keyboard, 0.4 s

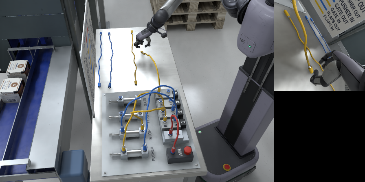R 24 848 1128, -1 100 6, -98 0 -19, 14, tips 14 21 90, 14 58 91, 5 37 63, -8 34 55. Base. Camera 893, -1 73 69, 100 1 0

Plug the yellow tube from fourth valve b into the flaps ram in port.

> a2 f22 w1 q1 x3 thumb 0 3 0 index 0 -2 0 middle -1 0 1
